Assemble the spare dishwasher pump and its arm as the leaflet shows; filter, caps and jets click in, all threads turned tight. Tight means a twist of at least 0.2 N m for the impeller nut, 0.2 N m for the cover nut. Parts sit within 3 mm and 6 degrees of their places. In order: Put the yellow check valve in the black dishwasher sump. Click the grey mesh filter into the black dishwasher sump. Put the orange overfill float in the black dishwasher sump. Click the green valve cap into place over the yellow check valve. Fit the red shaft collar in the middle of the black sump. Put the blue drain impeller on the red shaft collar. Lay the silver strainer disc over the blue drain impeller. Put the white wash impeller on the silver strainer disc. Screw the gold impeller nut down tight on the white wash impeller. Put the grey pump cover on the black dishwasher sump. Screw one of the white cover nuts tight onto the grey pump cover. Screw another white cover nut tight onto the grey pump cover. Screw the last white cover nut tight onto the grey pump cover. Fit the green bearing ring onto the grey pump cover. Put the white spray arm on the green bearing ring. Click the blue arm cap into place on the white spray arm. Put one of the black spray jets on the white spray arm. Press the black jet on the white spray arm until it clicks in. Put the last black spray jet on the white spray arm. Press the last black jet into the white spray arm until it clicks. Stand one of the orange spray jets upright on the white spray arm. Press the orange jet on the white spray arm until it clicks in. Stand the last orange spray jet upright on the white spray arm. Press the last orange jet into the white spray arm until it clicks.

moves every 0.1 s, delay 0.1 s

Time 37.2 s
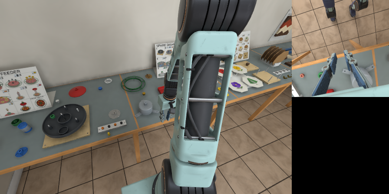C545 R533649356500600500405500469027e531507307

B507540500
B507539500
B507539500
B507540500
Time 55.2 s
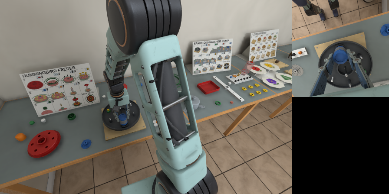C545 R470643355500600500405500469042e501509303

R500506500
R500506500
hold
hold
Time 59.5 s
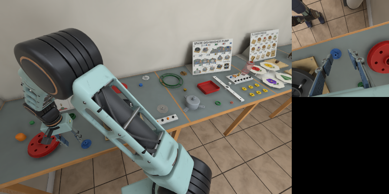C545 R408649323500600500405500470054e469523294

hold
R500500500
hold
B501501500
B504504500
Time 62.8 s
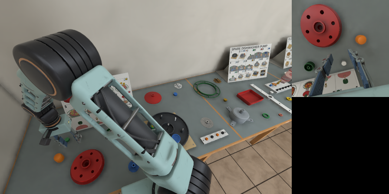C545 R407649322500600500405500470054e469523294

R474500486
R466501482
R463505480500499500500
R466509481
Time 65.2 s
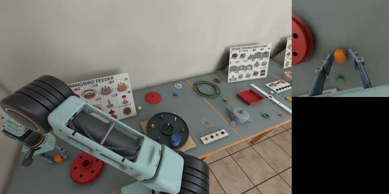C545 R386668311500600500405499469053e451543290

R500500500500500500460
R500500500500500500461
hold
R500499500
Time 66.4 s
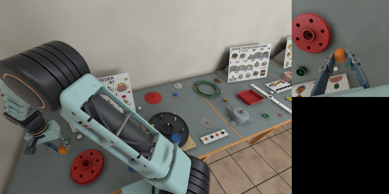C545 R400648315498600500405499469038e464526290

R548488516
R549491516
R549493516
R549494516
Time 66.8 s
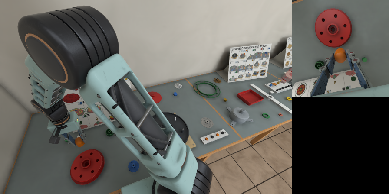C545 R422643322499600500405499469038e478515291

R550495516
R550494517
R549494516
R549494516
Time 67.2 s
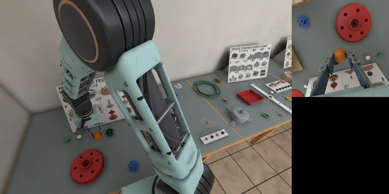C545 R444640329499600500405499469038e491508292

R549494516
R549494517
R549495517
R549495516
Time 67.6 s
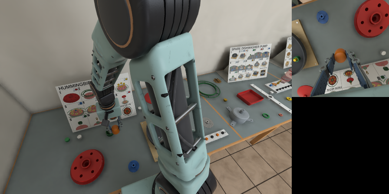C545 R466638336499600500405499469038e503503290

R549494516
R549494516
R550494517
R549495517
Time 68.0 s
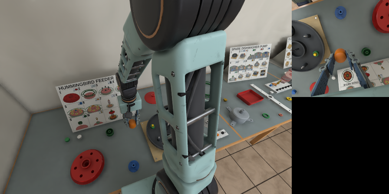C545 R488636342499600500405499469038e512501289

R550494517
R549494516
R550494517
R549495517
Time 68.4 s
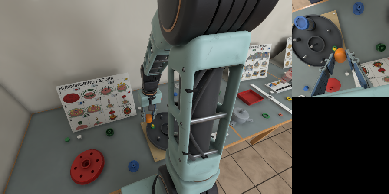C545 R510633349499600500405499469038e518500289

R549496517500500500500
R549498516
R548502516
R548507516
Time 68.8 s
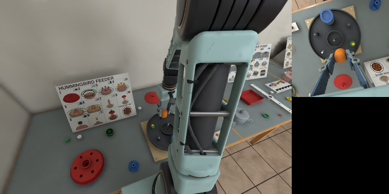C545 R532632356499600500405499469038e524501292

R542516515
R534525512
R521526507
R508520502
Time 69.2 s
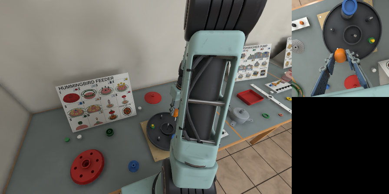C545 R549640361499600499405499469038e529505303

R501510500
hold
hold
hold
R501504499
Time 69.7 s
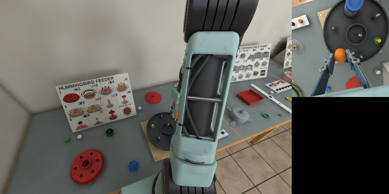C545 R550644362500600500405500469038e531508307

R503507498
R502508498
R500507500
R500507501
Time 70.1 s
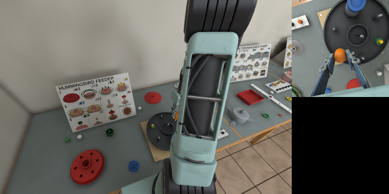C545 R551646361499600500405499469038e531509309

R500506500
R500504500
hold
hold
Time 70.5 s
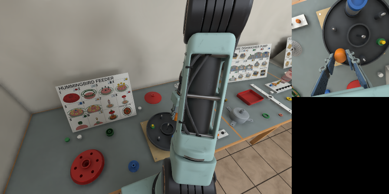C545 R551648361500600500405500469038e532510310

hold
R500507500
R500514500
R500514500
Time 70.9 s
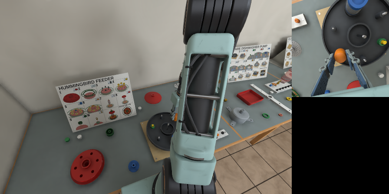C545 R551651361500600500405500469038e532510311

R500510500
hold
hold
R500502499500500500511
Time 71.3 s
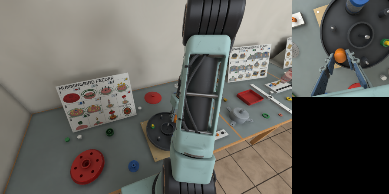C545 R551654361500600500405500469038e532512314

hold
hold
hold
R500498500
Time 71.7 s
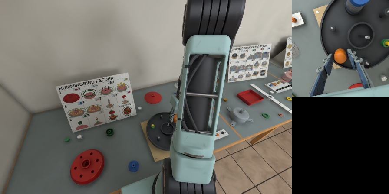C545 R550654361500600500405500469049e532512314

R500490500
R500481500
R495472499
R487469499
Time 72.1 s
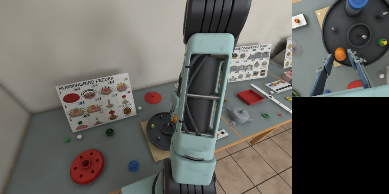C545 R550648361500600500405500469049e532510311

R471475496
R457486493
R449495492
R447501492
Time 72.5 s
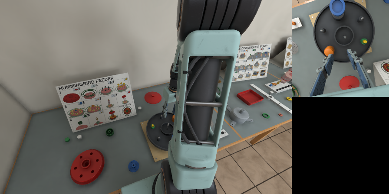C545 R536639359500600501405500469049e526505302

R448504491
R446506491
R446506491
R447506492500500500497
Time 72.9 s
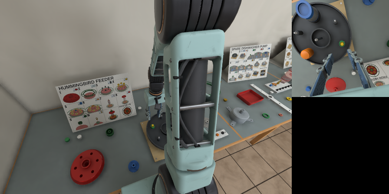C545 R512641356500600500405500469049e518504299

R448505492
R448505492
R448505491
R447506491
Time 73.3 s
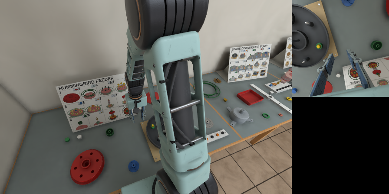C545 R489643353501600500405501469046e508506300

R447506492
R447506492
R448505492
R447505492500500501497
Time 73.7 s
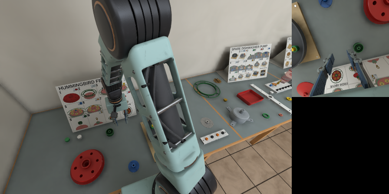C545 R466646349500600500405500469046e497509301

R448505492
R448506492
R448506491
R447506491
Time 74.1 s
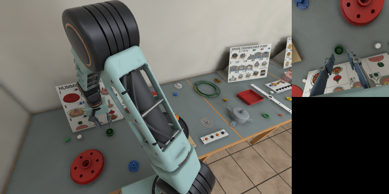C545 R443648346500600500405500469043e485515301

R446506491
R448505492
R448505492
R447506492500500501497e470525494
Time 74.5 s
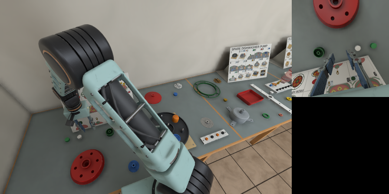C545 R419651343500600500405500469043e473523301

R446507492e470528494
R447507492e472530496
R450510492e474533498
R457515493e477534499
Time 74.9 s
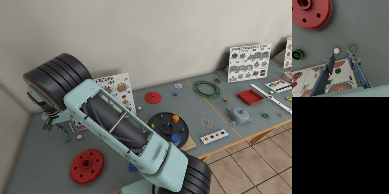C545 R396654340500600499405500469040e460536299

R470517495501500501500e483528500
R484516498
R495510500
hold
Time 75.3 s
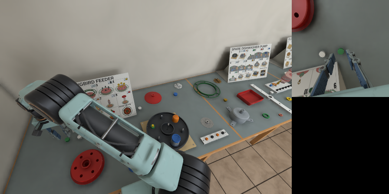C545 R385660338500600500405500469040e452549299

hold
R500499501500500500500
hold
hold
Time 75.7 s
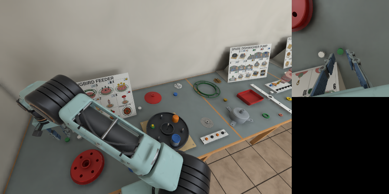C545 R384660338500600500405500469040e452549299

R501507500
R500514500
R500518500
R500517500
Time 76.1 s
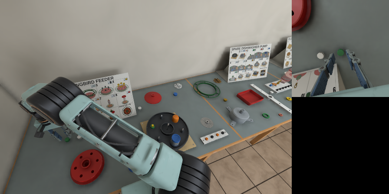C545 R384664338500600500405500469040e451551300

R501516500
R500513500
R500508500
hold
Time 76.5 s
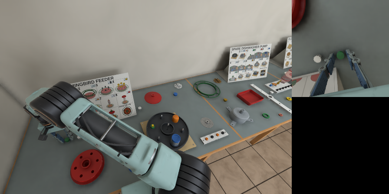C545 R385671338500600500405500469040e450555300

hold
hold
R500501500500500500460
hold
hold
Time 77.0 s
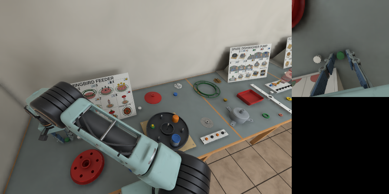C545 R384671338500600500405500469037e449555300

hold
hold
hold
R500496500
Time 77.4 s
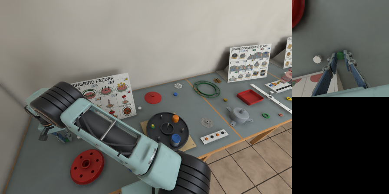C545 R385671338500600500405500469023e449555300

R501487500
R506476501
R516467501
R527462502
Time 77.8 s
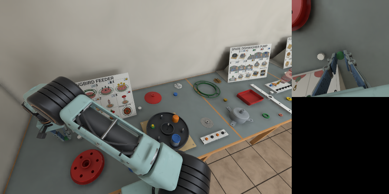C545 R387664338500600501405500469023e451551300

R537465503
R542471503
R544476504
R537483503
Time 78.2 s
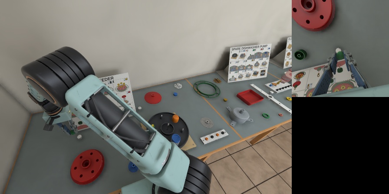C545 R403650339499600501405499469023e462532298

R527489502
R516494500
hold
R501500501
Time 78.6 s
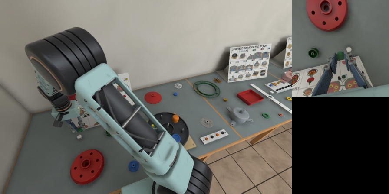C545 R413645339499600500405500469023e470524297

hold
hold
B500499500
B499496500
B498493500
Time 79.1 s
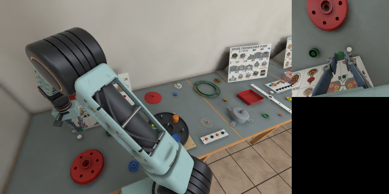C545 R413645340500600500405500469023e470524297

B498490500
B497486500
B497482500
B496479500
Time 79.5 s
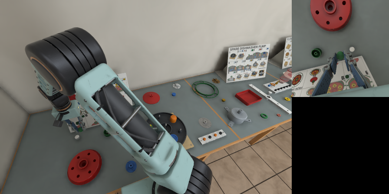C545 R414645340500600500405500469023e470524297

B495477500
B494474500
B494471500
B494469500
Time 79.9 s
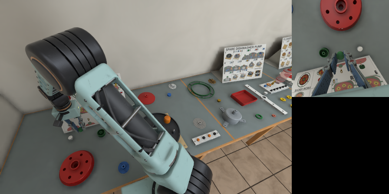C545 R414645340500600500405500469023e470524297

R500500500 B494467500
B493466500
B492463500
B492463500
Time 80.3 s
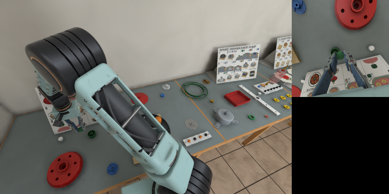C545 R414645340500600500405500469023e470524297

B493462500
B493462500
B492462500
B492461500
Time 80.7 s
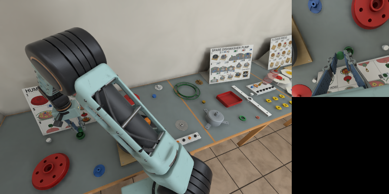C545 R413645340500600500405500469023e470524297

B492462500
B492463500
B493464500
B493466500
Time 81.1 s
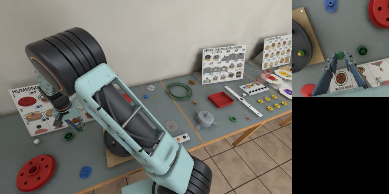C545 R413645340500600500405500469023e470524297

B494468500
B494470500
B494472500
B495476500
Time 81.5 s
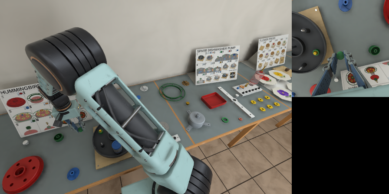C545 R413645340500600500405500469023e470524297

B496479500
B496481500
B497484500
B498488500
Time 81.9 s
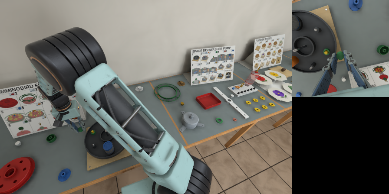C545 R413645340500600500405500469023e470524297

B498492500
B499495500
hold
hold
